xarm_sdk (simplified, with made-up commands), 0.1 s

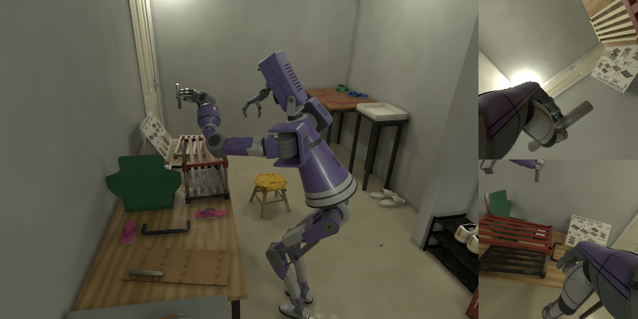R 473 -349 369, -8 29 -95, 95 32 1, 71, tips 15 4 125, 21 89 125, 4 90 125, -12 90 121. L 753 15 542, 97 26 0, -26 97 0, 14, tips 15 -31 124, 20 -60 126, 4 -60 126, -12 -59 122. Base. Camera -318 1343 955, 42 -80 -43, -89 -46 -1
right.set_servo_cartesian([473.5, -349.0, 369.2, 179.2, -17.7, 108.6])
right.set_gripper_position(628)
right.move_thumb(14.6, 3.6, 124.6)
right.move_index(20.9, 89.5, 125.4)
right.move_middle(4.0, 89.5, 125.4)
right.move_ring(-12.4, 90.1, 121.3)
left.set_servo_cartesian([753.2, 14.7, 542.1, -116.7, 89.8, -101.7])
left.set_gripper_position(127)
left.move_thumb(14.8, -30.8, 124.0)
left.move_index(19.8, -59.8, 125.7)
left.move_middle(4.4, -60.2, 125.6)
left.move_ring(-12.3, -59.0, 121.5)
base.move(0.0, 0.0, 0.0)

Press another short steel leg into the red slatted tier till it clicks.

right.set_servo_cartesian([473.0, -349.1, 369.6, 179.2, -17.7, 108.6])
right.move_thumb(14.6, 3.1, 124.6)
right.move_middle(3.7, 90.2, 125.4)
right.move_ring(-12.2, 90.4, 121.3)
left.set_servo_cartesian([752.5, 14.6, 542.6, -109.5, 89.7, -94.6])
left.set_gripper_position(2)
left.move_thumb(15.4, -56.6, 114.1)
left.move_index(19.7, -43.8, 119.8)
left.move_middle(4.7, -55.8, 124.0)
left.move_ring(-12.4, -54.9, 119.9)
base.move(-26.8, -29.9, -3.3)
